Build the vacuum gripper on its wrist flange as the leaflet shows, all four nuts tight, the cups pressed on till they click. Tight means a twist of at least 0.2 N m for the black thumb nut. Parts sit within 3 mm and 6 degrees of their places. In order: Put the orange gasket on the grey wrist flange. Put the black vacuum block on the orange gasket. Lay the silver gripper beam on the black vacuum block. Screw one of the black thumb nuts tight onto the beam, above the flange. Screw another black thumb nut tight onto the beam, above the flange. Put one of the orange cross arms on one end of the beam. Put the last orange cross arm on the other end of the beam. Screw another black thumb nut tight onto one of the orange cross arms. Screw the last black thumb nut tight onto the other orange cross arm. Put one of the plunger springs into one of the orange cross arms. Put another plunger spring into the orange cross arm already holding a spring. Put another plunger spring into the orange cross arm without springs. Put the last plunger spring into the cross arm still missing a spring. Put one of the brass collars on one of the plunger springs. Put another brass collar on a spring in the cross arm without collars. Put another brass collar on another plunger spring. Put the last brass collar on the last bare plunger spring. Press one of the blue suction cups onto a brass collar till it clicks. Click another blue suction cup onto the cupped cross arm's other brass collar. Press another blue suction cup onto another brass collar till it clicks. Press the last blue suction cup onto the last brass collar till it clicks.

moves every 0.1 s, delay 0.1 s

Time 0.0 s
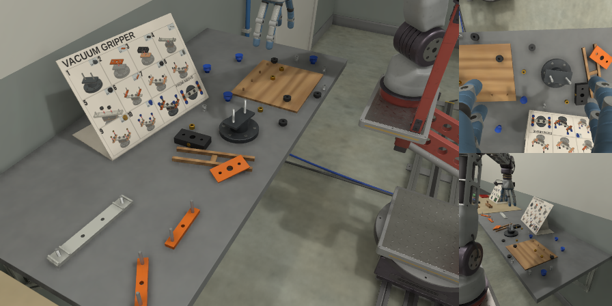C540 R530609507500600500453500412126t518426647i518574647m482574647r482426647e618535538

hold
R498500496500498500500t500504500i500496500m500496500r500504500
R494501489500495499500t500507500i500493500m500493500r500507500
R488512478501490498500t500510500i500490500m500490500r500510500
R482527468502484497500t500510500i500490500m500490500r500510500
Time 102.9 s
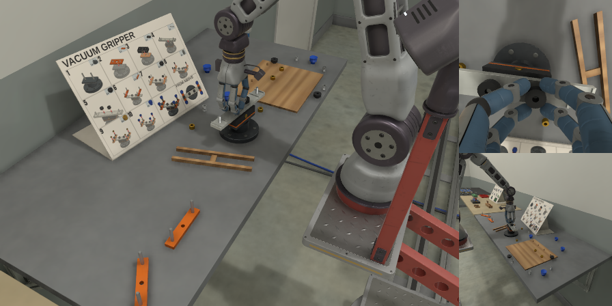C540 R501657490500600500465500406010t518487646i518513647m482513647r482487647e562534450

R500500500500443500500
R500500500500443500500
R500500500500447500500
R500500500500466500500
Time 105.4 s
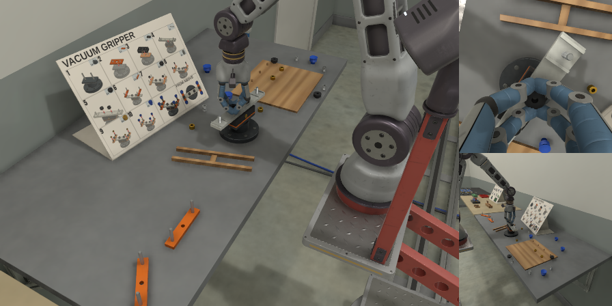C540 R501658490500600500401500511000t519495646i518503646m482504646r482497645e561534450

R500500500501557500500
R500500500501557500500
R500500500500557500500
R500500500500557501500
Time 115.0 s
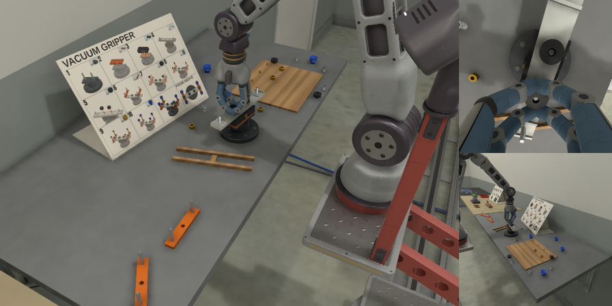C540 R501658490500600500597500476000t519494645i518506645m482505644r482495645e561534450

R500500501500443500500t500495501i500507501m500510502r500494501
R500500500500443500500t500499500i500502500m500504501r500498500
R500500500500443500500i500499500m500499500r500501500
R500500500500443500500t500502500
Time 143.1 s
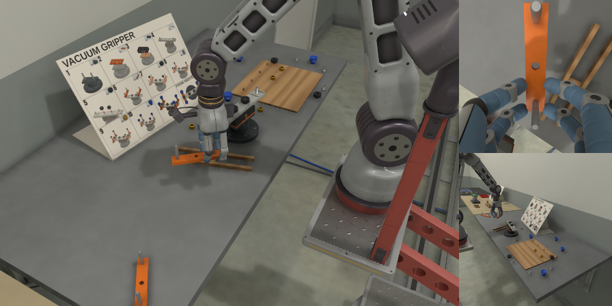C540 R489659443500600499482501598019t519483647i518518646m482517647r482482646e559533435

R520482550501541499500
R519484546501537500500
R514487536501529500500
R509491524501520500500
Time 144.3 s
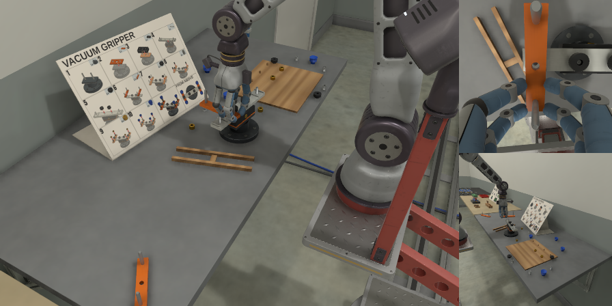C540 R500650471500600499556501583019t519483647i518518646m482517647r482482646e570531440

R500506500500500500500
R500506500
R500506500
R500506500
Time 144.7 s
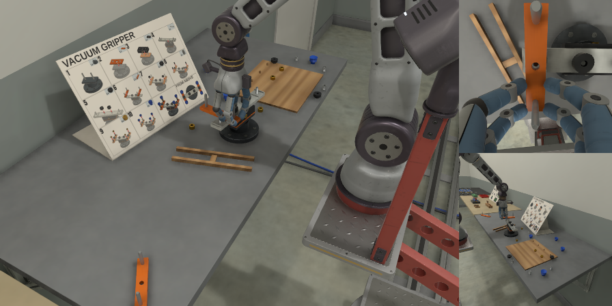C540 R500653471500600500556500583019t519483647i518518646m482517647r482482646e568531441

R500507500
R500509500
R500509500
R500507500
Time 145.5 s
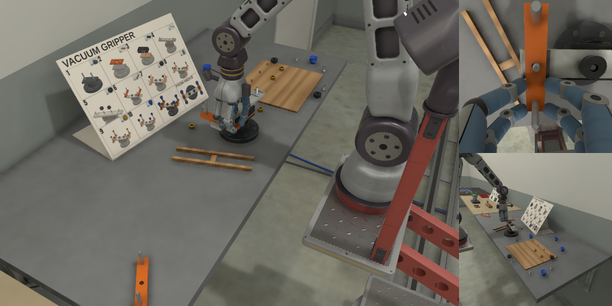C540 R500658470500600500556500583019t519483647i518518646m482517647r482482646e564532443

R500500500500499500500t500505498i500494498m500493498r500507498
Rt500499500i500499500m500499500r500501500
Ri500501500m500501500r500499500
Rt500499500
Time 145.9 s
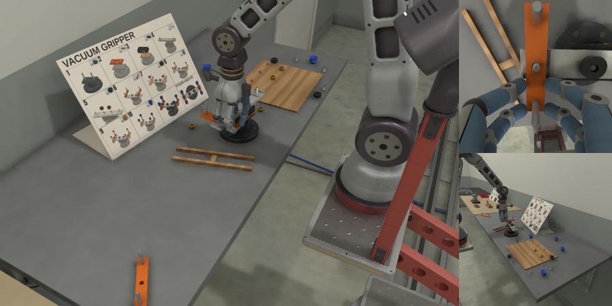C540 R500659470500600500555500583021t519482647i518519646m482518647r482481647e564532443

R500498500500501500500t500499500i500501500m500501500r500499500
R500495500t500499500
R500487500t500495500i500504500m500505500r500495500
R500477500500499500500t500492500i500508500m500509500r500492500
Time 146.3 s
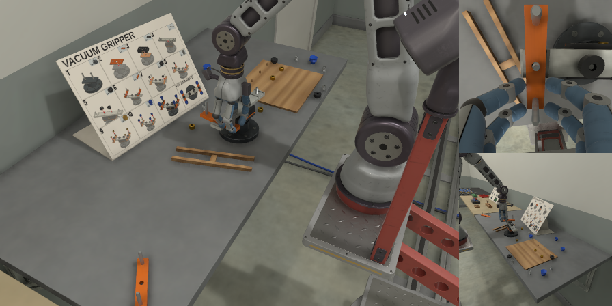C540 R500658471500600500556500583023t519481647i518520646m482519647r482480647e565532442

R500462499500492500500t500489500i500511500m500511500r500489500
R497455494500484500500t500489500i500512500m500511500r500489500
R488471476500474500500i500508500r500493500
R478496458500467500500i500504500
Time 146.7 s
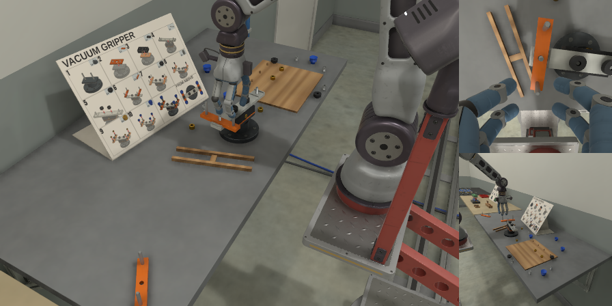C540 R499641469500600500542500591048t519468647i518532647m482531647r482468647e573530438

R473511447500464500500i500501500
R472515445500464500500
R472517445499465500500
R472518445499465500500
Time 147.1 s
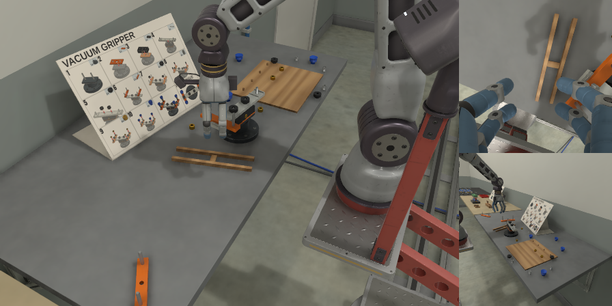C540 R488645447500600501491499600052t519466647i518534647m482533647r482466647e568531435

R472518445499465500500
R472518444499465500500
R472517444499465500500
R472518444499465500500
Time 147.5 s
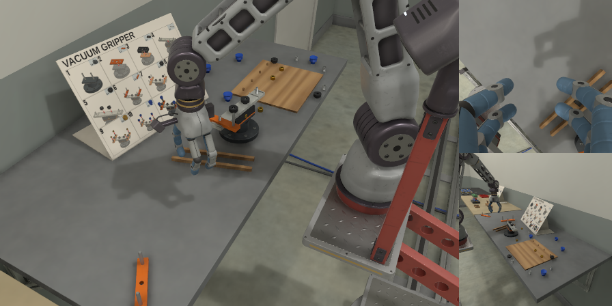C540 R477652423500600501444500583052t519466647i518534647m482533647r482466647e555534430

R472518445499465500500
R472518445499465501500
R472517445499465501500
R472517445499466500500
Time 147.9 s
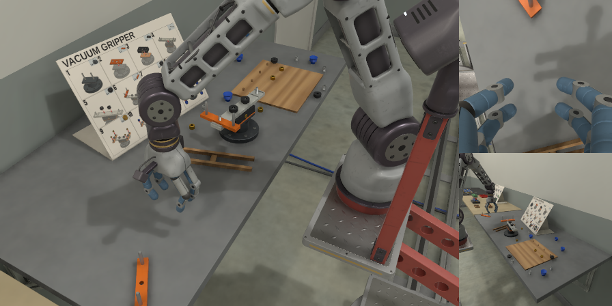C540 R466659400500600500410500544052t519466647i518534647m482533647r482466647e541541421

R473517447499467500500
R475516450499469500500
R481512461500475501500
R487508473500483501500
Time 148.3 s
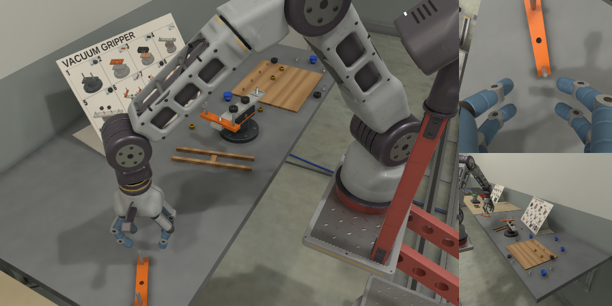C540 R456665380501600500400501503052t519466647i518534647m482533647r482466647e529551409

R493504487499491501500
R497502496
hold
hold
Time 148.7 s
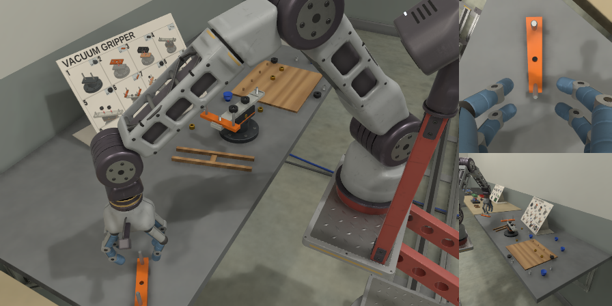C540 R452668373500600500401500487052t519466647i518534647m482533647r482466647e525554405

R500509501t500504500i500497500m500496500r500504500
R500519501t500506500i500495500m500494500r500505500
R500523501r500505500
R500520501t500506500i500495500m500494500r500506500
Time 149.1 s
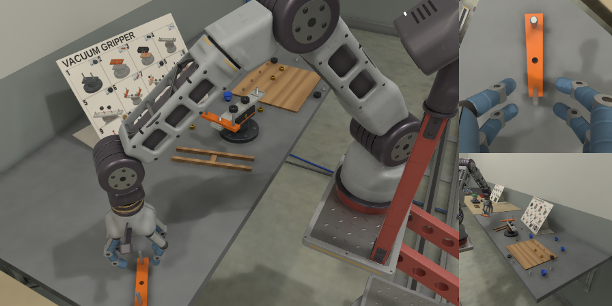C540 R452673373500600500401500487045t519470647i518531647m482530647r482470647e524556404

R500518500t500506500i500495500m500494500r500506500
R500516500t500506500i500495500m500494500r500506500
R500512500t500506500i500495500m500494500r500506500
R500508500t500506500i500495500m500494500r500506500
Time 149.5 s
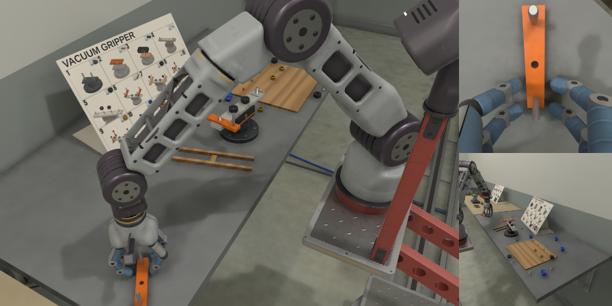C540 R452680373500600500401500487033t519477647i518526647m482523647r482476647e521559403

Rt500506500i500495500m500494500r500506500
Rt500506500i500495500m500494500r500506500
Rt500501499i500495500m500498499r500506499
Ri500495500r500501499
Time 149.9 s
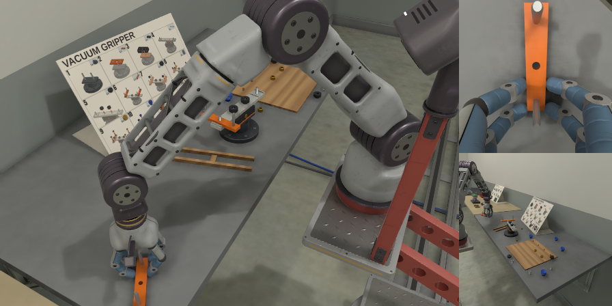C540 R452681373500600500401499487022t519483647i518521647m482519648r482482647e520559403

Rt500505498i500495498m500493497r500506498
Rt500509498i500491497m500487496r500510497
Rt500512496i500488495m500484494r500515494
Rm500484495r500515495
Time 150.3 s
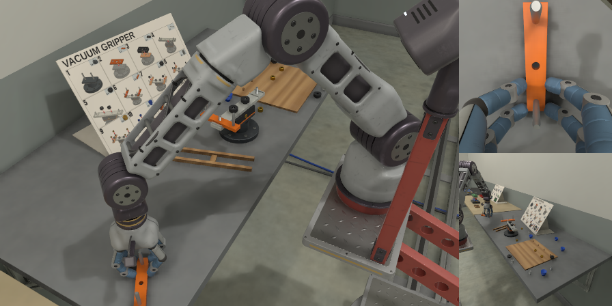C540 R452681373500600500401500487020t519483647i518519647m482518647r482482647e520559403

R500499500i500487495
R500497500r500514495
R500493500
R500488500
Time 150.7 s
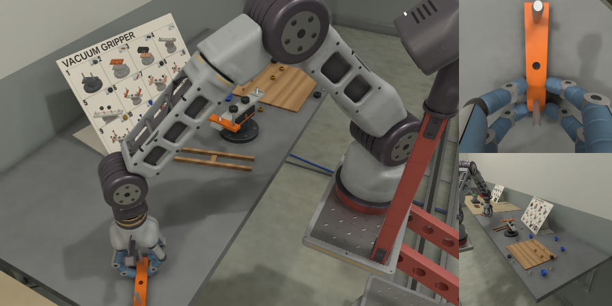C540 R452681373500600500401500487019t519484646i518519646m482518647r482483646e520559403

R500482500
R500479500
R500480500
R500485500
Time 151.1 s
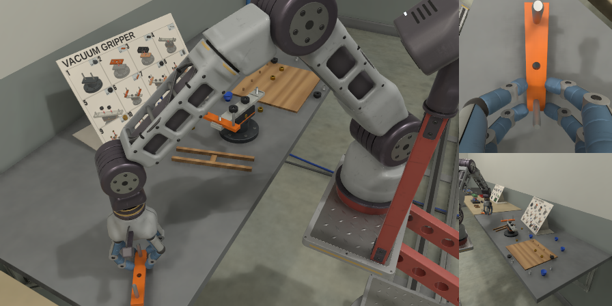C540 R452673373500600500401500487019t519484646i518519646m482518647r482483646e523556404

R500491500
hold
hold
hold
R503496510500499499500
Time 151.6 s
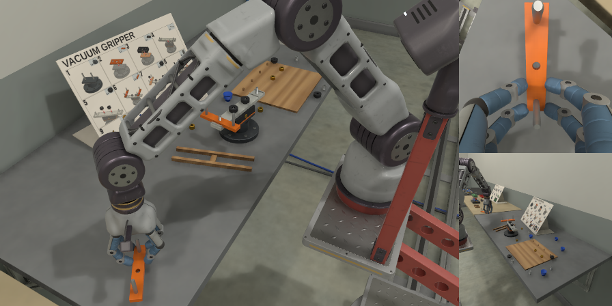C540 R452670373500600500401500487019t519484646i518519646m482518647r482483646e525555405

R508491521500497499500
R514485536500494500500
R519481546500491500500
R521478554500490500500
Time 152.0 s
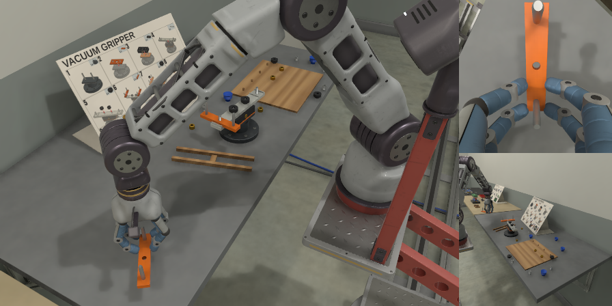C540 R455668379500600500401500484019t519484646i518519646m482518647r482483646e528551409

R522478555500490500500
R523477556500490500500
R523477557500490499500
R523478557500490499500
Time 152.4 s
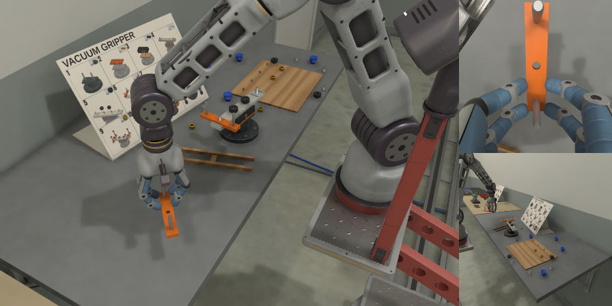C540 R463659402500600499405499470019t519484646i518519646m482518647r482483646e541541422

R523480557501490499500
R523481558501490500500
R523483559501490500500
R523485559501490499500
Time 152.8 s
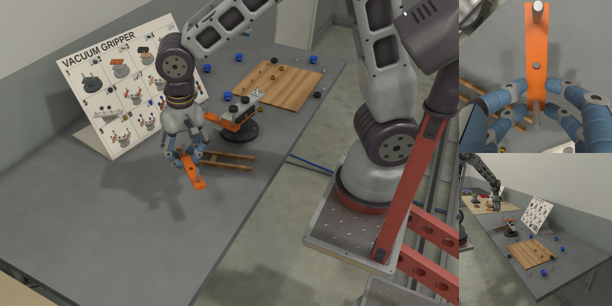C540 R474649429500600499411499455019t519484646i518519646m482518647r482483646e553535431

R523488559501490499500
R523490560501490499500
R524492560501490500500
R523494561501490500500
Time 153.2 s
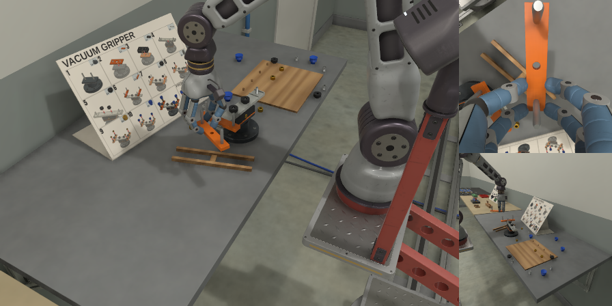C540 R484644454500600499419500442019t519484646i518519646m482518647r482483646e563532437

R524495561501490500500
R523498561500490499500
R524499561500490499500
R523500561501490499500
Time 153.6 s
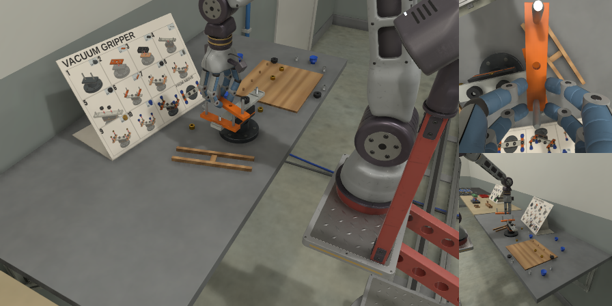C540 R494642480499600499428499431019t519484646i518519646m482518647r482483646e567532443

R524500561501490499500
R522502560501490499500
R521506555501491500500
R514513537501494500500
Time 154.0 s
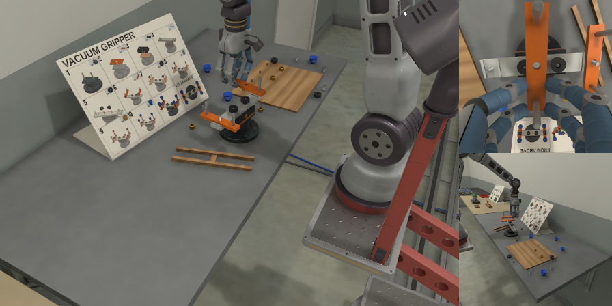C540 R502642502500600499438499422019t519484646i518519646m482518647r482483646e566533452

R507519520
R502514507
hold
hold
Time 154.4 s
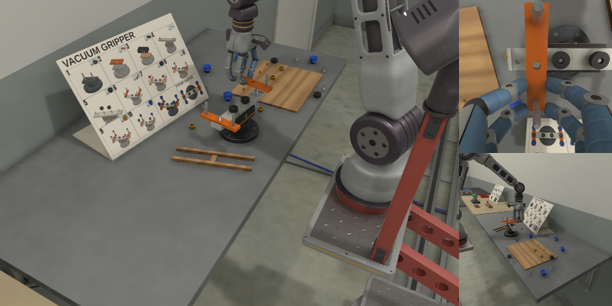C540 R507648516500600499443499418019t519484646i518519646m482518647r482483646e563536458

hold
R503503506
R507505511
R508506513
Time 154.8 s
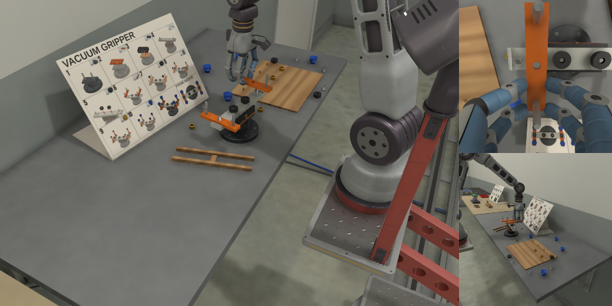C540 R507648516500600500443500418019t519484646i518519646m482518647r482483646e563536459

R508505512
R505507508
R502508503
R500508500
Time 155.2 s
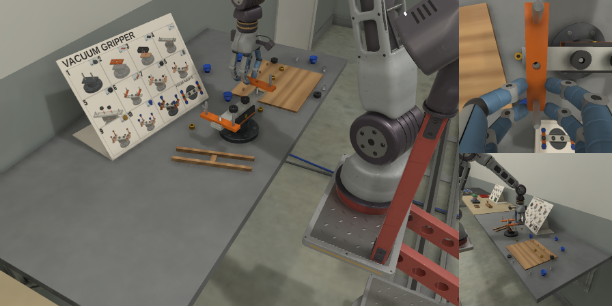C540 R511651521500600500443500418019t519484646i518519646m482518647r482483646e563537462

R500507500
R500507500
R500507500
R500508500
